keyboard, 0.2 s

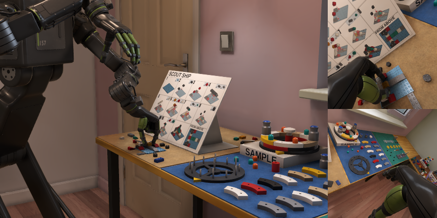R -133 69 1256, 0 100 0, 91 0 -42, 96, tips 15 -12 123, 21 106 124, 4 106 125, -13 107 122, -28 104 102. L -55 382 1505, 2 100 1, -84 2 -54, 12, tips 15 -27 124, 15 -65 125, 7 -44 66, -10 -41 59, -22 -40 54. Base. Camera 416, 0 17 98, 100 1 0

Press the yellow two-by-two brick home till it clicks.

L> a5 r6 s2 k1 x2 index 0 1 1 middle 0 1 2 ring 0 0 1 little 0 1 1
